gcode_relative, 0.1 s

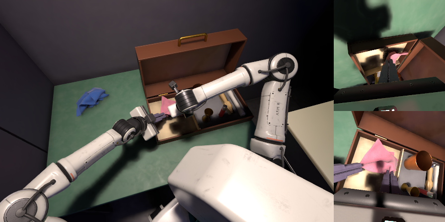R 419 -237 903, 30 -30 -91, -28 -93 22, 3. L 456 -137 903, 19 -73 -66, 94 -7 35, 3. Base. Camera 127 81 1584, 42 -32 -85, -61 -79 -1

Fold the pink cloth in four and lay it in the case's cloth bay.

T1 G91 G1 X-11.2 Y4.3 Z-6.6 A0.0 B0.0 C0.0 S0.1
T2 G91 G1 X-10.8 Y5.1 Z-7.4 A1.0 B0.4 C-0.3 S0.0
